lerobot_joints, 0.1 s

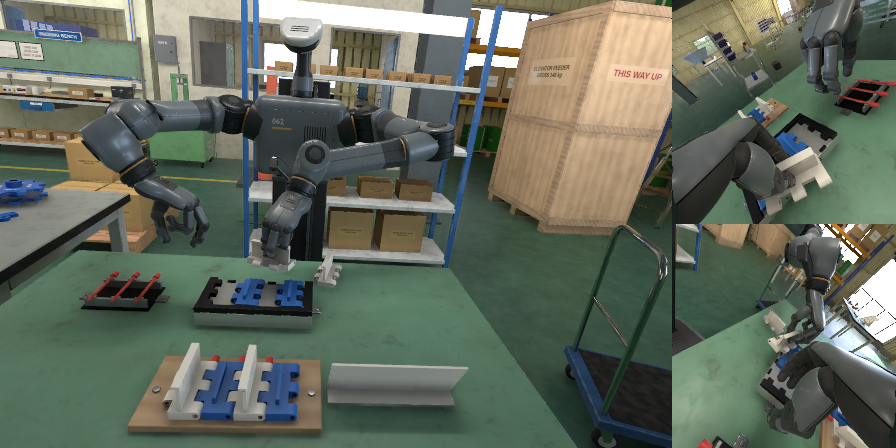R joints 67 65 -56 84 120 -79 -64, 601 -209 140, 0 0 -100, -8 100 0, 39, tips 17 19 123, 26 74 125, 6 74 125, -13 40 66. L joints 78 52 -81 114 54 -56 77, 569 -29 107, -9 -17 -98, -95 30 4, 1, tips 16 -36 124, 24 -53 126, 6 -54 123, -14 -43 56. Torso joints 636. Base. Camera 1299 60 458, -93 6 -36, 4 100 8
{"right_j1.pos": 67.3, "right_j2.pos": 64.5, "right_j3.pos": -55.9, "right_j4.pos": 84.0, "right_j5.pos": 120.3, "right_j6.pos": -78.6, "right_j7.pos": -63.9, "right_grip.pos": 40, "right_thumb_x.pos": 17.0, "right_thumb_y.pos": 18.9, "right_thumb_z.pos": 123.1, "right_index_x.pos": 26.0, "right_index_y.pos": 73.9, "right_index_z.pos": 124.7, "right_middle_x.pos": 5.6, "right_middle_y.pos": 74.5, "right_middle_z.pos": 124.8, "right_ring_x.pos": -13.1, "right_ring_y.pos": 40.2, "right_ring_z.pos": 66.2, "left_j1.pos": 77.5, "left_j2.pos": 51.7, "left_j3.pos": -81.3, "left_j4.pos": 113.8, "left_j5.pos": 54.1, "left_j6.pos": -55.6, "left_j7.pos": 77.0, "left_grip.pos": 1, "left_thumb_x.pos": 16.2, "left_thumb_y.pos": -35.6, "left_thumb_z.pos": 123.8, "left_index_x.pos": 23.9, "left_index_y.pos": -52.6, "left_index_z.pos": 125.5, "left_middle_x.pos": 5.6, "left_middle_y.pos": -53.5, "left_middle_z.pos": 123.4, "left_ring_x.pos": -13.6, "left_ring_y.pos": -42.9, "left_ring_z.pos": 56.2, "t1.pos": 635.8, "forward.pos": 0.0, "left.pos": 0.0, "turn_left.pos": 0.0}

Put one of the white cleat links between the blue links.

{"right_j1.pos": 67.3, "right_j2.pos": 64.6, "right_j3.pos": -55.9, "right_j4.pos": 84.1, "right_j5.pos": 120.4, "right_j6.pos": -78.5, "right_j7.pos": -63.9, "right_grip.pos": 40, "right_thumb_x.pos": 17.1, "right_thumb_y.pos": 18.6, "right_thumb_z.pos": 123.1, "right_index_x.pos": 25.6, "right_index_y.pos": 74.1, "right_index_z.pos": 124.6, "right_middle_x.pos": 5.6, "right_middle_y.pos": 74.6, "right_middle_z.pos": 124.8, "right_ring_x.pos": -13.4, "right_ring_y.pos": 40.8, "right_ring_z.pos": 65.6, "left_j1.pos": 78.9, "left_j2.pos": 51.8, "left_j3.pos": -80.6, "left_j4.pos": 109.7, "left_j5.pos": 63.8, "left_j6.pos": -50.2, "left_j7.pos": 61.4, "left_grip.pos": 0, "left_thumb_x.pos": 20.5, "left_thumb_y.pos": -55.9, "left_thumb_z.pos": 116.2, "left_index_x.pos": 23.0, "left_index_y.pos": -41.2, "left_index_z.pos": 121.3, "left_middle_x.pos": 5.6, "left_middle_y.pos": -46.8, "left_middle_z.pos": 120.2, "left_ring_x.pos": -13.4, "left_ring_y.pos": -43.0, "left_ring_z.pos": 56.2, "t1.pos": 635.8, "forward.pos": 0.0, "left.pos": 0.0, "turn_left.pos": 0.0}
